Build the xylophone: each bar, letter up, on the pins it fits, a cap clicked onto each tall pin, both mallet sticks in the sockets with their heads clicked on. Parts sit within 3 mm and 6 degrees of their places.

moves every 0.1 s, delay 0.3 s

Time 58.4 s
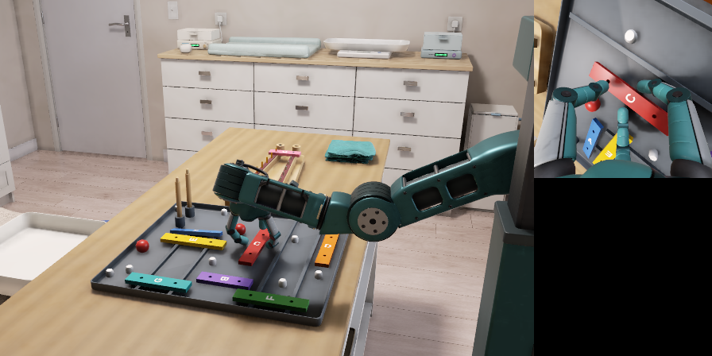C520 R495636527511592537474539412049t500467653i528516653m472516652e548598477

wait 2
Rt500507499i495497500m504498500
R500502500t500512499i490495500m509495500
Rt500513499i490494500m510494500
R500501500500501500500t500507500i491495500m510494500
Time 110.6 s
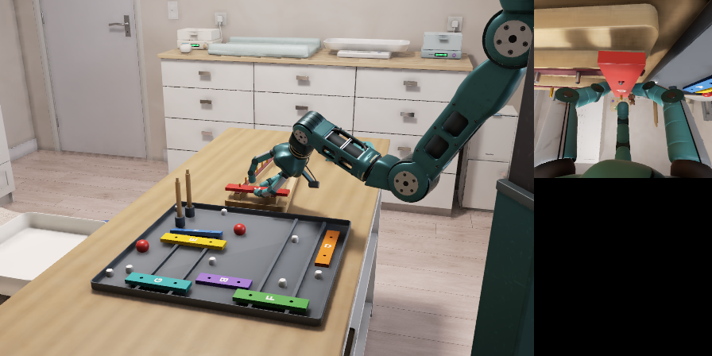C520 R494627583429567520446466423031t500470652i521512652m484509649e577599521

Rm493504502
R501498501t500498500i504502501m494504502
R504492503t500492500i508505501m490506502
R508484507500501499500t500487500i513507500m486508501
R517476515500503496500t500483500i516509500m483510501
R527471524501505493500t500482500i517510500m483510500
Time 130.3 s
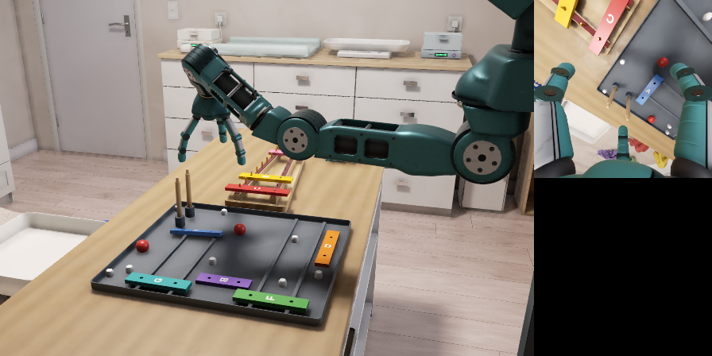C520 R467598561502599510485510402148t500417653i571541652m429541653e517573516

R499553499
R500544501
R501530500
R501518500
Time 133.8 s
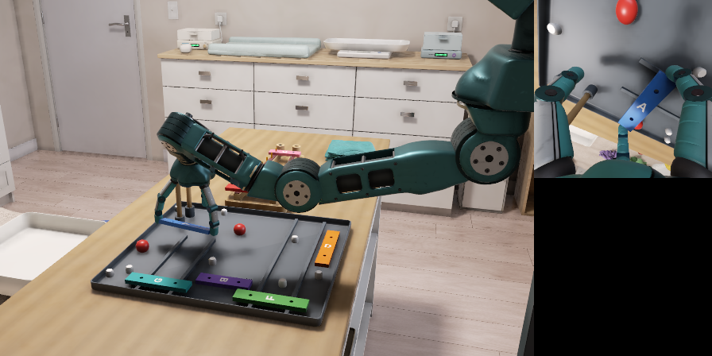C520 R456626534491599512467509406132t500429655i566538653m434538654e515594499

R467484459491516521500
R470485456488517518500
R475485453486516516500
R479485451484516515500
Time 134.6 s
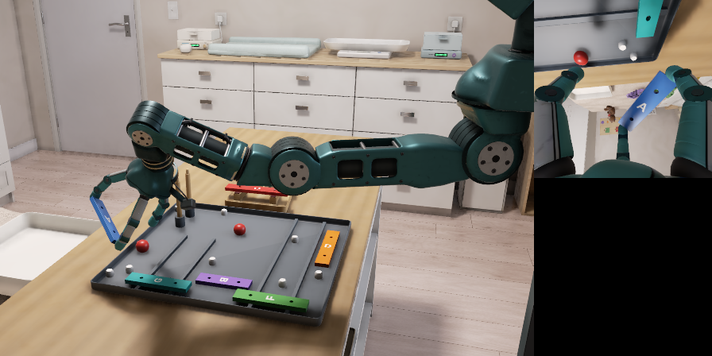C520 R427612498443582510433461436132t500429655i566538653m434538654e511577482

R496485448476512506500
R501488447475511503500
R505491446475510499500
R509494446475510495500
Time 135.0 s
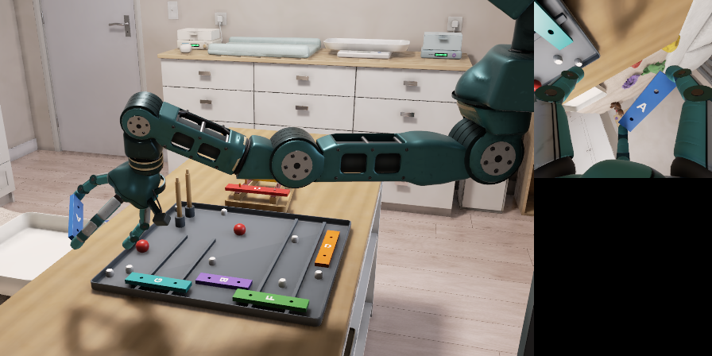C520 R421605475431572499432434468132t500429655i566538653m434538654e511572476

R513496447475510492500
R517498448476509490500
R521500449478509487500
R525501452480509484500
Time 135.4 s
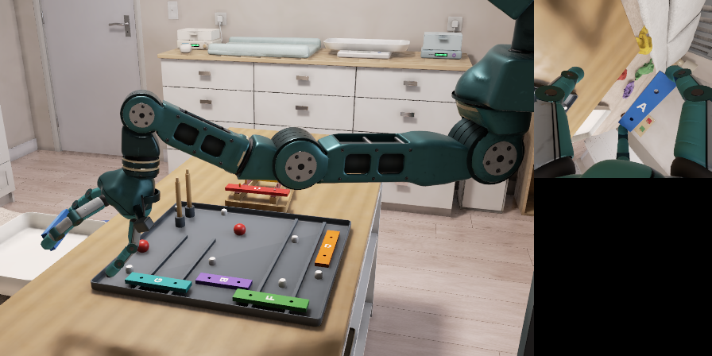C520 R422601451430570485429430506132t500429655i566538653m434538654e512571470

R529500454481509481500
R532499456483510479500
R535498458486510478500
R538498460488510477500
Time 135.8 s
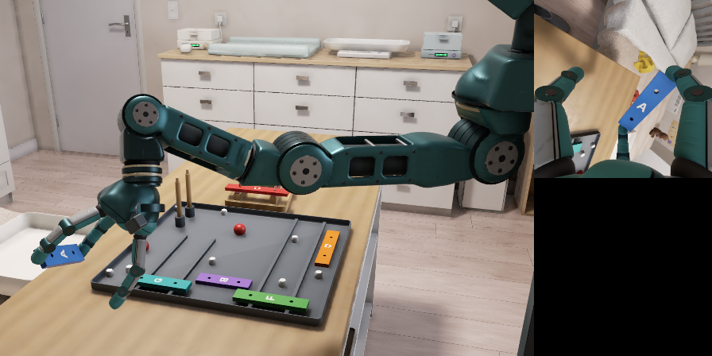C520 R431601428440575471421451537132t500429655i566538653m434538654e513571465

R541498463490511476500
R543498467492512476500
R546500473496511475500
R549502477500510472500
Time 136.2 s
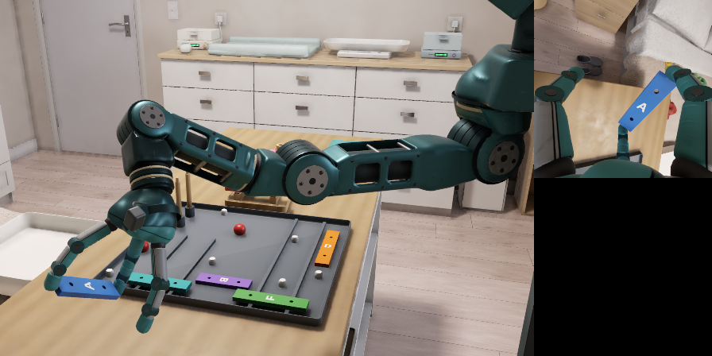C520 R447600409461583461419488557132t500429655i566538653m434538654e514574459

R549503482503510471500
R548504486505510472500
R541505487506509476500
R531505486506508482500
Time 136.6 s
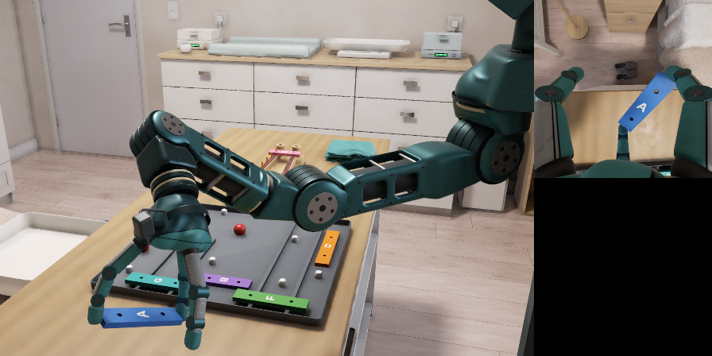C520 R467600396487591460431521570132t500429655i566538653m434538654e517583453

R518506486503507490500
R507505487500505497500
R502503492500503499500
hold
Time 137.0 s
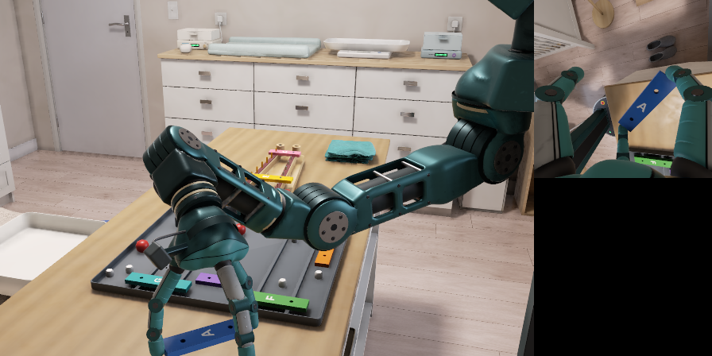C520 R486602390514593467452536580132t500429655i566538653m434538654e521588448

hold
hold
B500500498
B500500494
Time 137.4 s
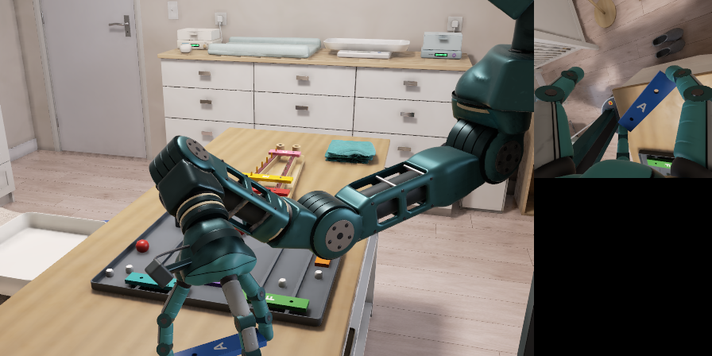C520 R488604386516593467458537583132t500429655i566538653m434538654e522590446

B499500486
B498500479
R500500501 B498500472
R500500501 B498500465
B498500459
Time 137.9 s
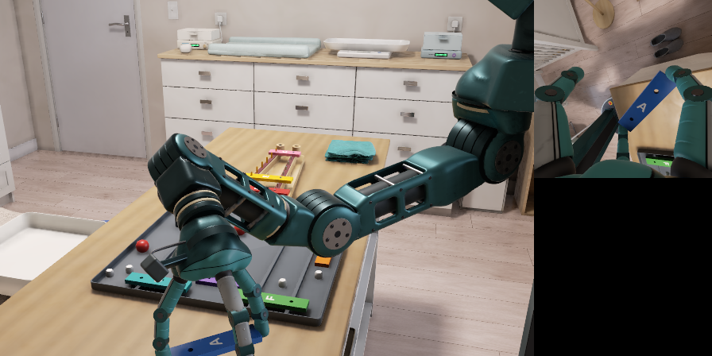C520 R485604390515593466460537584132t500429655i566538653m434538654e521590447

B497500454
R500499501 B497500448
R500499501 B497500442
B496500437
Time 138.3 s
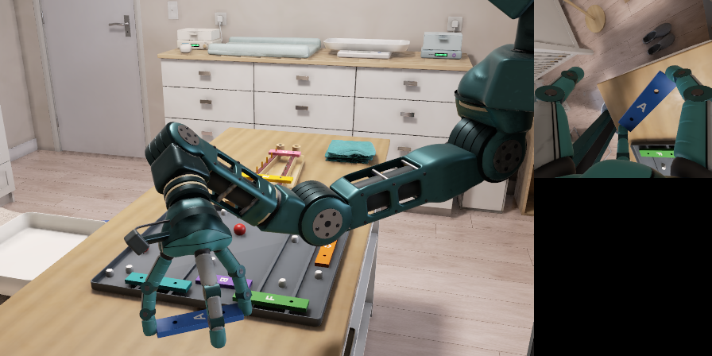C520 R477604405511593465469537588132t500429655i566538653m434538654e520590457

B496500434
B496500429
B495500426
R500500501 B495500422
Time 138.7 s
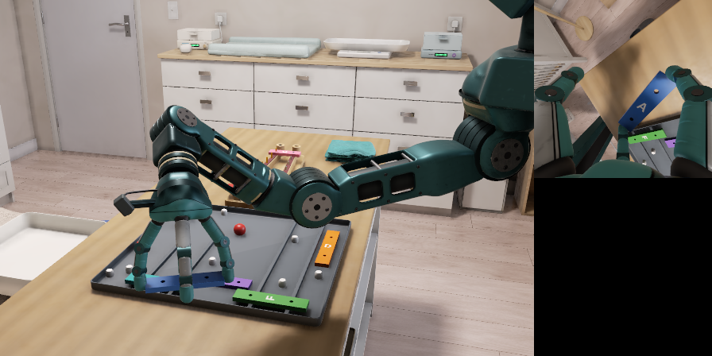C520 R468604430505593463485537592132t500429655i566538653m434538654e519590473

B495500419
B495500417
B495500416
B495500415
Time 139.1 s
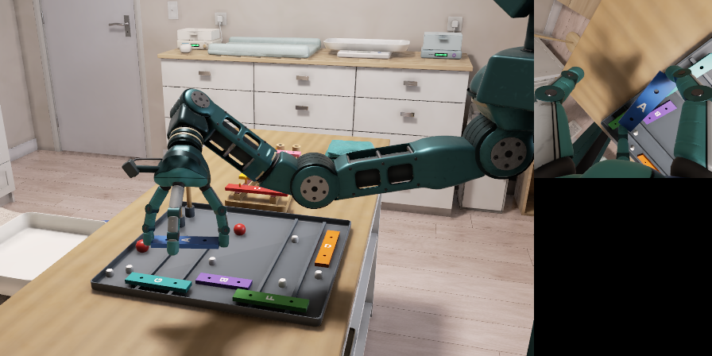C520 R463604464496593463506537593132t500429655i566538653m434538654e522590494

B495500415
B495500414
B495500415
B494500416
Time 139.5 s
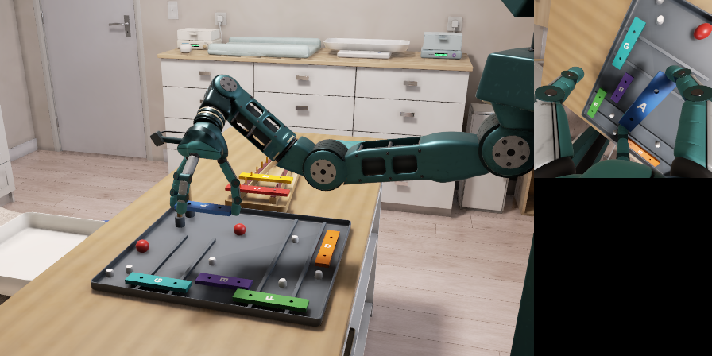C520 R466604502487593465529537588132t500429655i566538653m434538654e531590516

B494500419
B495500421
B496500424
B496500428
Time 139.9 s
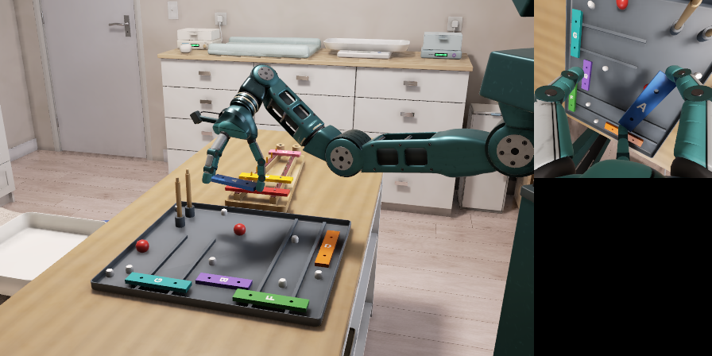C520 R479604538479593469551537578132t500429655i566538653m434538654e545590536

B495500431
B496500436
B496500441
B497500447
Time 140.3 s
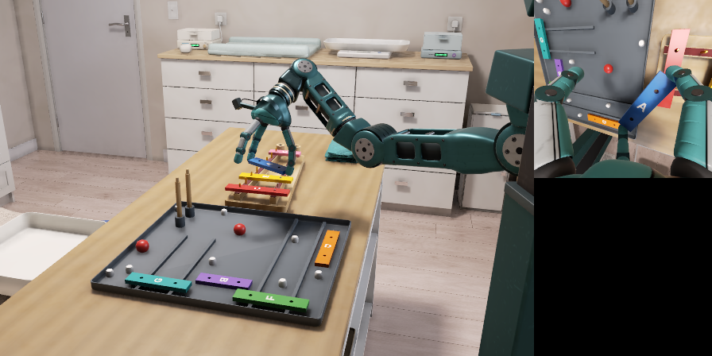C520 R497604567473593475567537565132t500429655i566538653m434538654e562590550

B497500453
R499500499 B497500459
B497500465
B498500471
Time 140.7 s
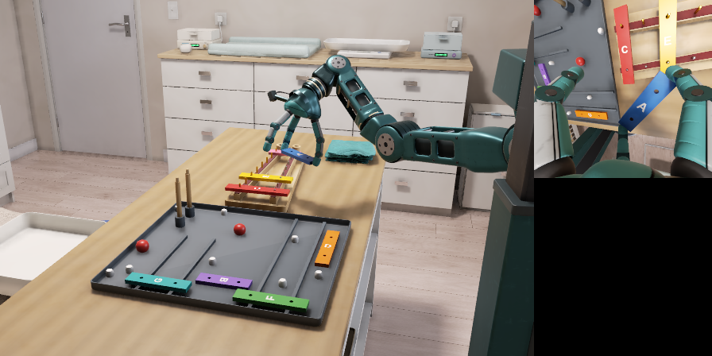C520 R516604585469593480577537552132t500429655i566538653m434538654e577590558

B499500478
R500500500 B499500485
R499500499 B499500492
B501500498
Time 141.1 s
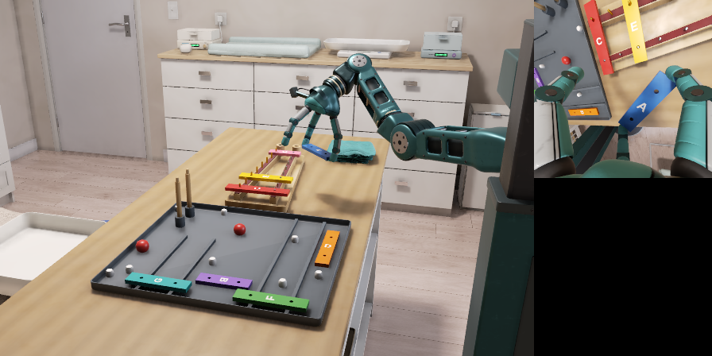C520 R528604594467593483582537544132t500429655i566538653m434538654e587590561

B507500500
B516500501
B525500501
B534500502
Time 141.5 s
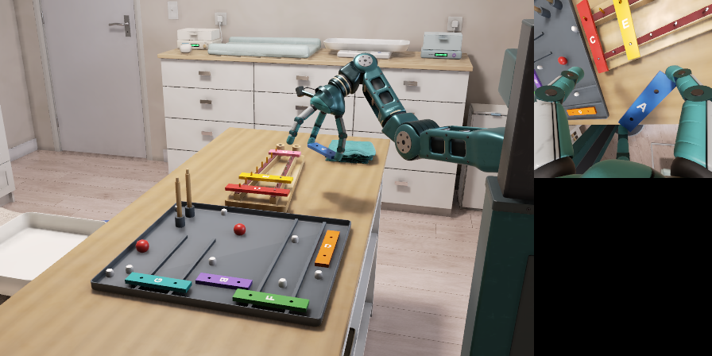C520 R530604596467593484583537542132t500429655i566538653m434538654e590590562

B542500503
B548500503
B554500502
B560500501
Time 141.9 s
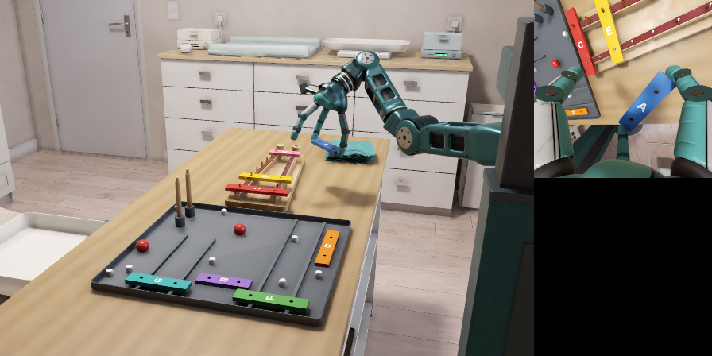C520 R534604608467593484583537542132t500429655i566538653m434538654e593590571

B564500501
B567500501
B569500500
B570500500
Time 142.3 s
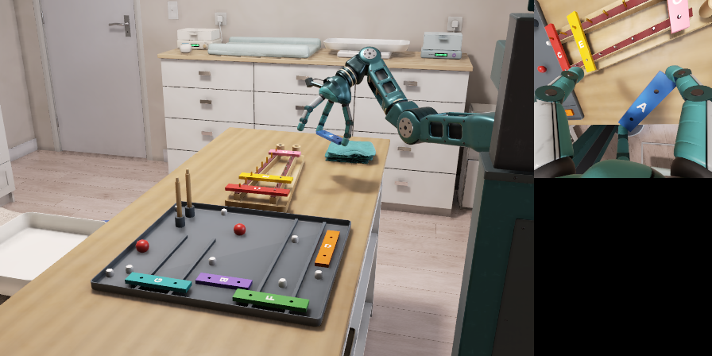C520 R540604631467593484583537543132t500429655i566538653m434538654e598590593

B570500500
B569500500
B566500500
B562500501
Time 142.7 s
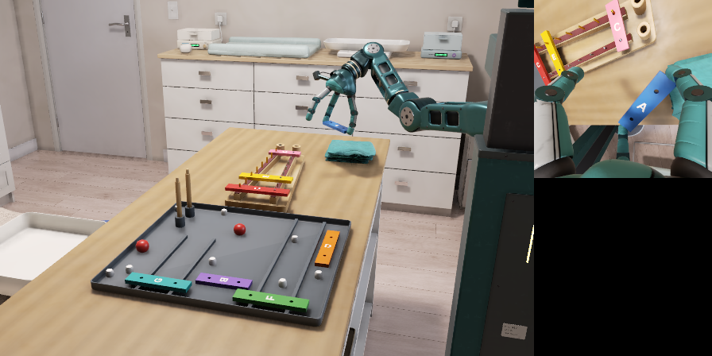C520 R548604660467593484583537543132t500429655i566538653m434538654e606590622

B558500501
R500499499 B552500500
B545500500
B538500500
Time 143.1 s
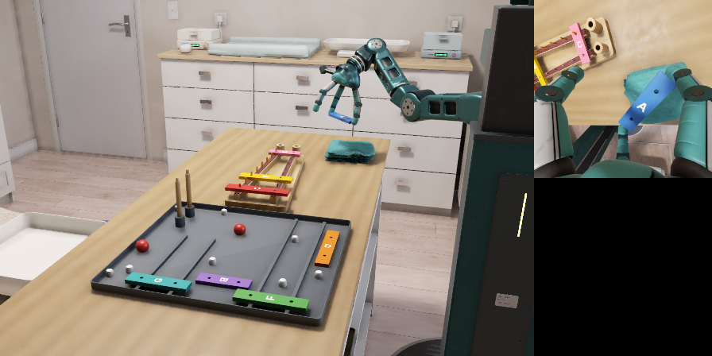C520 R555604687467593484583537543132t500429655i566538653m434538654e614590650

B530500500
B522500500
B513500500
B505500501
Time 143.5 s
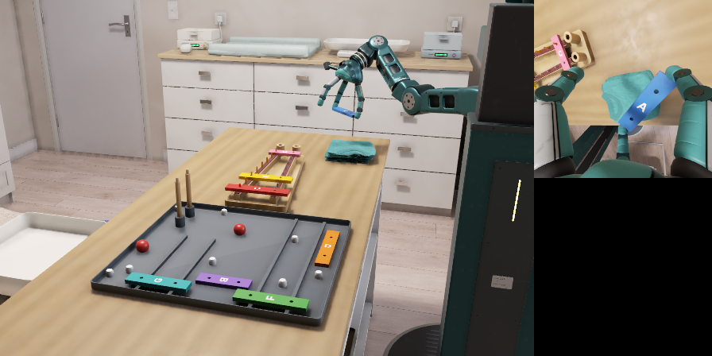C520 R560604705467593484583537543132t500429655i566538653m434538654e619590669

B504500509
B509501522
R499500500 B517501538
R499502502500500500500 B523501550
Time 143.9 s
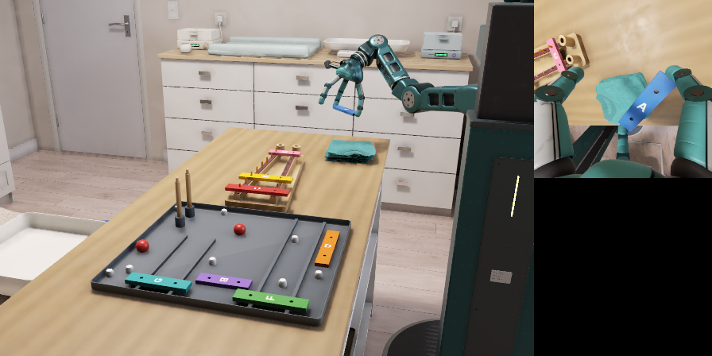C520 R561604709467593484582537543132t500429655i566538653m434538654e620590676

B527502561
R499500499 B530502569
B532502573
B532503573
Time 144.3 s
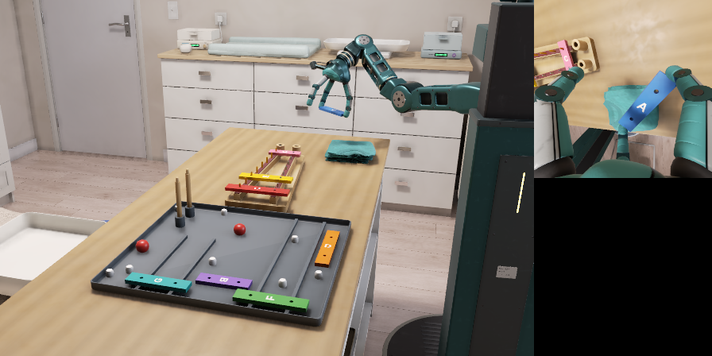C520 R547604705469593480576537553132t500429655i566538653m434538654e612590678

B531503572
B529502564
B525502554
R501499500 B520501545
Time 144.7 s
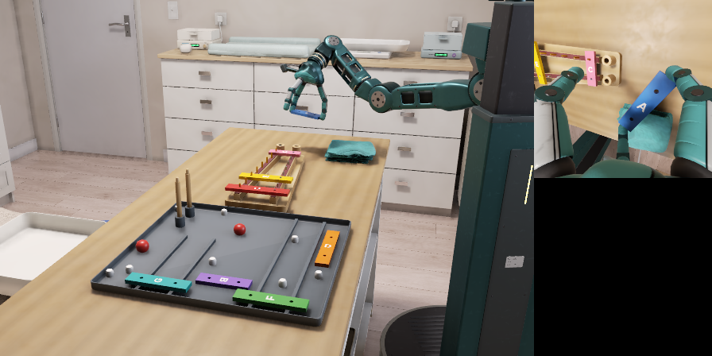C520 R525604691474593474563537569132t500429655i566538653m434538654e595591680

R501499500 B514501533
B508501518
R501499500
R501499501
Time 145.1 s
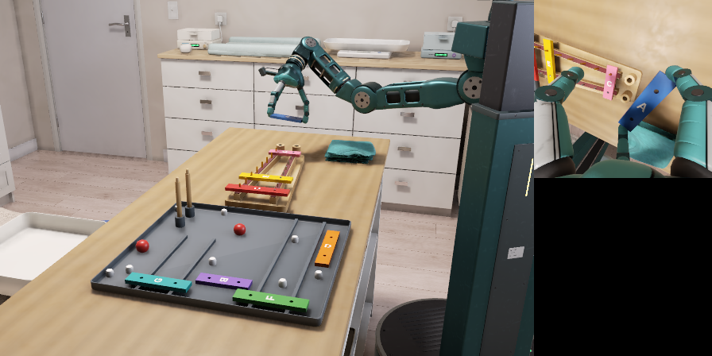C520 R511604680479593470551537578132t500429655i566538653m434538654e580590679

hold
hold
hold
B500500500
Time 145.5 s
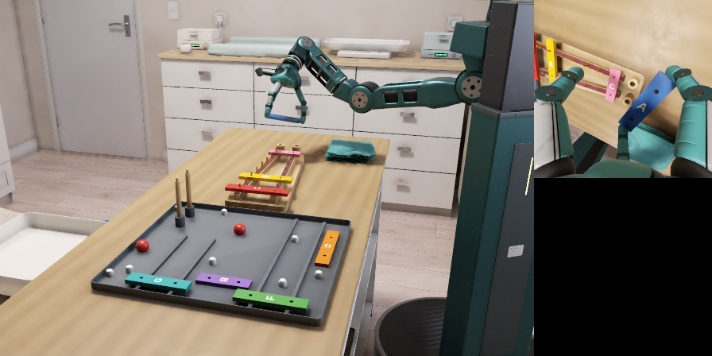C520 R510604678479593470550537579132t500429655i566538653m434538654e578590679

hold
R500501495500499500500
R499503488500498500500
R498506476500496500500
R497508466500494500500
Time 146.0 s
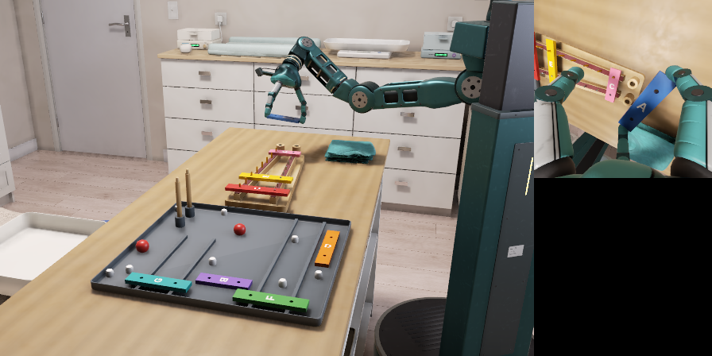C520 R510604679479593470550537579132t500429655i566538653m434538654e578590679

R497511456499491500500
R496513449499489500500
R495514446499488500500
R495514445499488501500
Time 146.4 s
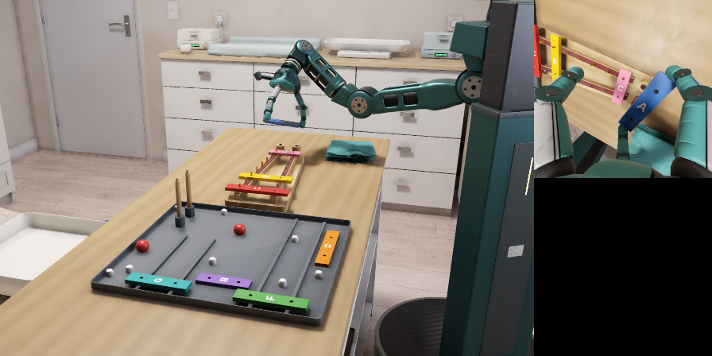C520 R509606669481593468545537581132t500429655i566538653m434538654e576594674

R496514450499490501500
R497514458499492500500
R498511471500495500500
R499509483500498500500
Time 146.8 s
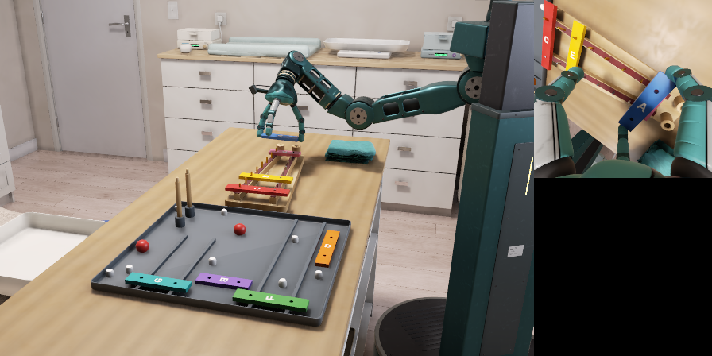C520 R507612646486592465530538587132t500429655i566538653m434538654e573600662

R499506492
R500503497
R500501499
hold
